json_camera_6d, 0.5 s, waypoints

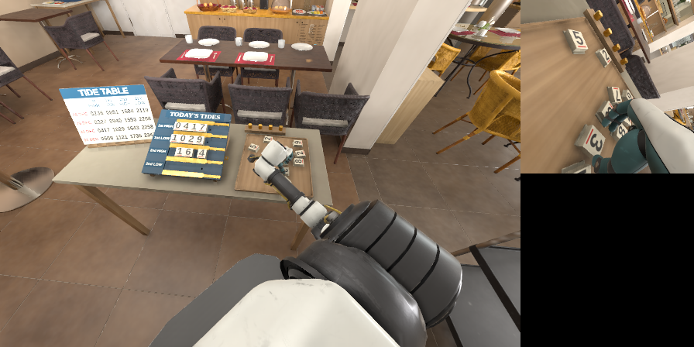R 110 -32 830, 32 62 72, 9 -78 62, 45, tips 15 17 124, 24 78 125, 6 77 125, -10 40 66, -21 39 59. Base. Head -40 50. Camera 674, 2 -62 -78
{"arm": {"position": [0.110, -0.032, 0.830], "rotation": [-0.943, 0.137, 0.305, 0.089, -0.777, 0.624], "gripper": 0.045, "thumb": [0.015, 0.017, 0.124], "index": [0.024, 0.078, 0.125], "middle": [0.006, 0.077, 0.125], "ring": [-0.010, 0.040, 0.066], "little": [-0.021, 0.039, 0.059]}, "base": [0.000, 0.000, 0.000], "head": [-0.698, 0.872]}

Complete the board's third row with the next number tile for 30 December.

{"arm": {"position": [0.107, -0.016, 0.850], "rotation": [-0.943, 0.135, 0.305, 0.090, -0.777, 0.623], "gripper": 0.047, "thumb": [0.015, 0.016, 0.124], "index": [0.024, 0.077, 0.126], "middle": [0.006, 0.078, 0.125], "ring": [-0.010, 0.040, 0.066], "little": [-0.021, 0.039, 0.060]}, "base": [0.000, 0.000, 0.000], "head": [-0.695, 0.870]}
